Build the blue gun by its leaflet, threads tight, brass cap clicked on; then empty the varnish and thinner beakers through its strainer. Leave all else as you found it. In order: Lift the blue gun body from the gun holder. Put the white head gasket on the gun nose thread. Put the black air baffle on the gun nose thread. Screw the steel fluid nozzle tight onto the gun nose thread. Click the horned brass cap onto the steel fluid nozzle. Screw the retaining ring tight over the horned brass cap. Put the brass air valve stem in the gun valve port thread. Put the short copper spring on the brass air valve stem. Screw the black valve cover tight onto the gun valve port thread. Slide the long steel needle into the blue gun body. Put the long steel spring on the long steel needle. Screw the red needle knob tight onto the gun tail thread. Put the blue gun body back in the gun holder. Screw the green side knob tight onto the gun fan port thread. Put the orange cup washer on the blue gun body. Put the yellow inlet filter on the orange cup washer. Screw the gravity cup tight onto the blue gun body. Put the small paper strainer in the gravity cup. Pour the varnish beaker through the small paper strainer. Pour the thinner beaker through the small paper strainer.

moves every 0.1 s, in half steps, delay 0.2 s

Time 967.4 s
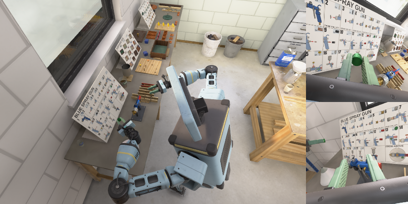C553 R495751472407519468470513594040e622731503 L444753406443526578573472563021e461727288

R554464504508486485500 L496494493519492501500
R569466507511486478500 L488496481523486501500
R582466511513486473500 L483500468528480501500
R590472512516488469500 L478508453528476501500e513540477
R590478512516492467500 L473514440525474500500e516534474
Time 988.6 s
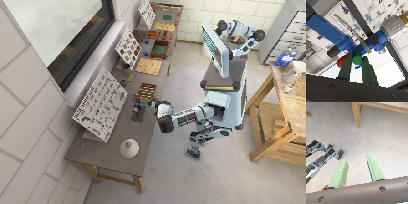C553 R629730586467594492477500597040e721694573 L477780466403500522489413452020e523736390

L497498499397498522500e487460536
L497496499398498524500
L498496501420498519500
L496496502461498511500
L498496501491500505500
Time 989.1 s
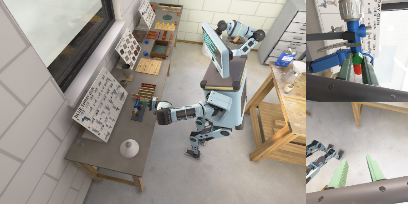C553 R629730586467594492477500597040e721694573 L477780465402501521508410542020e520726398

L498496501
hold
hold
L499496503501500502513
hold
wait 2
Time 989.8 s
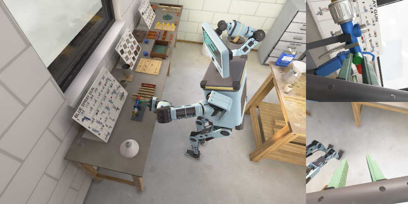C553 R629730586467594492477500597040e721694573 L477780465402501521508411544020e520726399

hold
L500502500
L500504500514502497500
L500502500555502489500
L502502499589502481500e508534469
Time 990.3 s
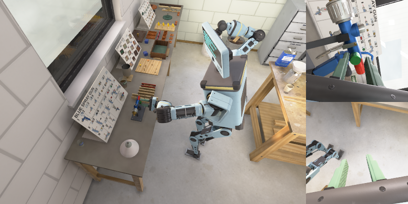C553 R629730586467594492477500597040e721694573 L477780466402500522509409540033e520726398

L501502497603502478500
L500502500606502479500
L500502500606502479500e513538473
L500500500606502479500
L500500500606502479500
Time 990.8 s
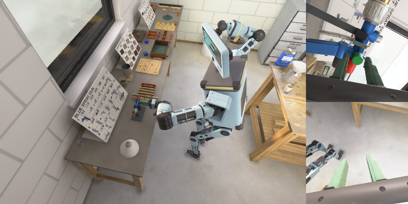C553 R629730586467594492477500597040e721694573 L477780466402500522491409459033e523737390

L502502499606500479500e513534482
L502502499606500479500
L501500502606502479500
L500502500606502479500e514528484
L500500500606502479500
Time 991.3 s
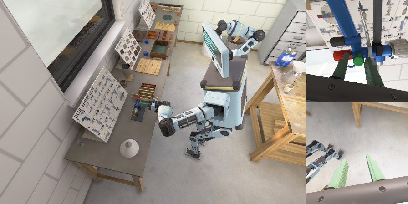C553 R629730586467594492477500597040e721694573 L477780466402500521479499402033e527746384

L500500500606502479500
L501500502605502477500e513526491
L501502502605500477500
L501500502606500479500
L500500500606500479500e516526492
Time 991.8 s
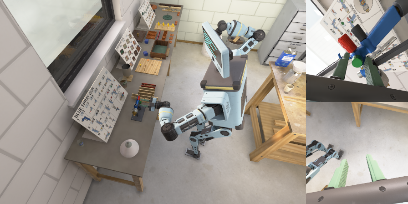C553 R629730586467594492477500597040e721694573 L477780466402500522487579440033e531754381

L500500500606502479500
L500500500606502479500e515524494
L502502499605500477500
L501500502606500479500
L501502502606500479500e516526496
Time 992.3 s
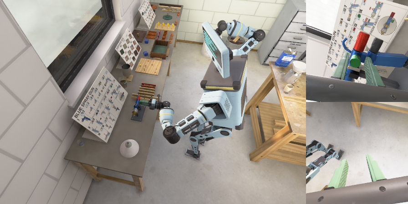C553 R629730586467594492477500597040e721694573 L477780466402500522507593535033e535761379

L500502500606502479500
L500500500606502479500
L502500499605500477500e521528498
L501500502607500476500
L501500502606500479500e521528501
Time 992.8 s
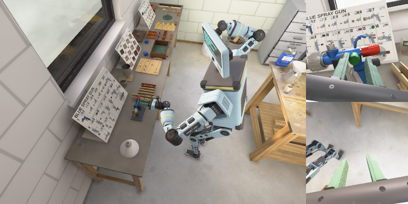C553 R629730586467594492477500597040e721694573 L477780466402500521521508597033e541769378

L500502500606500479500
L500500500606502479500
L502502499605502477500e529532503
L501500502605500477500
L501500502594500481500e541548515
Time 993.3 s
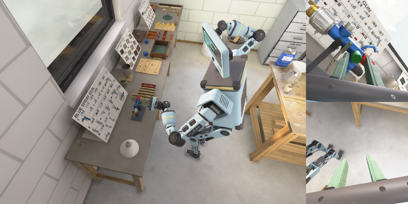C553 R629730586467594492477500597040e721694573 L477780466402500522512419557033e548778379

L501502502554500490500
L500500500516500496500
hold
hold
L502502499500500500491
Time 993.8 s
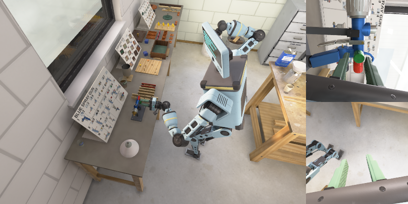C553 R629730586467594492477500597040e721694573 L477779466402500522503401517033e553784381

hold
L500500500500500500491
hold
L498504501500500500492
hold
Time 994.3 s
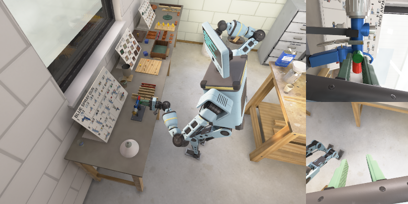C553 R629730586467594492477500597040e721694573 L477779466402500522504401517021e554784381

L498504501486500503492
L497504499445500511500
L497502499409500520500e472468490
L497500499395500523500
L497498499395500523500e468462494
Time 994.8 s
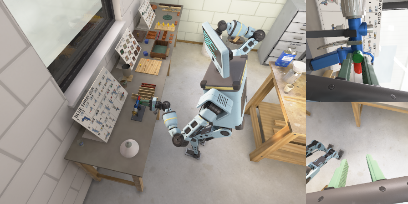C553 R629730586467594492477500597040e721694573 L477780466402500522509410543021e551781380

L497496499393500524500
L498494501393500524500e470462498
L499492503396500525500
L500492500396500525500
L500496500395500523500e475466500
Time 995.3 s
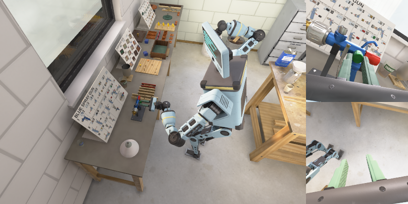C553 R629730586467594492477500597040e721694573 L477780466402501521521490597021e543772379

L500496500393500524500
L500496500395500523500
L501496502394500521500e479470502
L503496501392500522500
L502498499393500524500
